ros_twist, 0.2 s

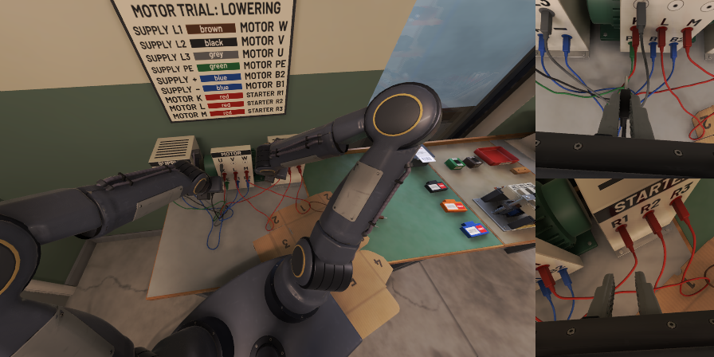R 418 -304 186, 33 -34 -88, -72 -69 0, 24. L 460 -64 217, 42 -22 -88, -47 -88 0, 11. Base. Head -31 52. Camera 37 -41 748, 53 -32 -78, -52 -85 0

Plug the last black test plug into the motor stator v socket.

right_twist: {linear: {x: -0.145, y: -0.166, z: 0.018}, angular: {x: -0.02, y: -0.01, z: -0.70}}
right_gripper: {position: 0.024}
left_twist: {linear: {x: 0.009, y: -0.148, z: 0.010}, angular: {x: 0.02, y: 0.02, z: 0.11}}
left_gripper: {position: 0.000}
cmd_vel: {linear: {x: 0.000, y: 0.000}, angular: {z: 0.00}}
head: {pan: 0.00, tilt: 0.00}
